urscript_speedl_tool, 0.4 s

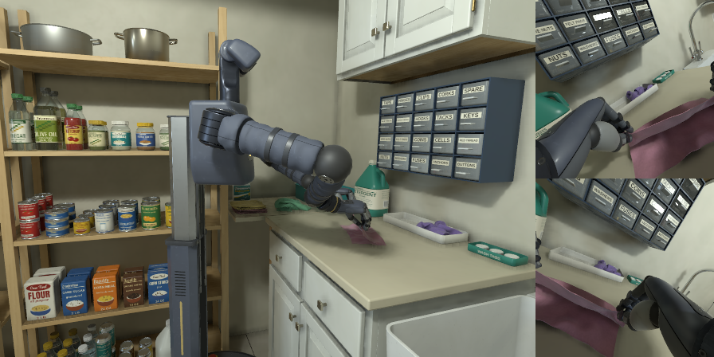R 348 311 1077, 49 85 21, 87 -49 -7, 0, tips 14 41 125, 21 50 126, 4 47 125, -13 47 122, -27 49 109. L 365 309 1281, 45 85 -29, -87 48 7, 0, tips 13 -40 125, 22 -51 126, 4 -49 126, -12 -47 122, -27 -49 110. Base. Camera 1286, 0 13 99, 100 -1 0

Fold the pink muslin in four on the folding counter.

speedl(in_tool([-0.009, -0.068, 0.037, -0.18, -0.04, -0.02]), a=5) # right
rq_move(255) # right
set_thumb([0.000, 0.000, 0.000]) # right
set_index([0.000, 0.000, 0.000]) # right
set_middle([0.000, 0.000, 0.000]) # right
set_ring([0.000, 0.000, 0.000]) # right
set_little([0.000, 0.000, 0.000]) # right
speedl(in_tool([-0.011, 0.065, 0.039, 0.16, 0.00, 0.06]), a=5) # left
rq_move(255) # left
set_thumb([0.000, 0.000, 0.000]) # left
set_index([0.000, 0.000, 0.000]) # left
set_middle([0.000, 0.000, 0.000]) # left
set_ring([0.000, 0.000, 0.000]) # left
set_little([0.000, 0.000, 0.000]) # left
set_base([0.000, 0.000, 0.000])
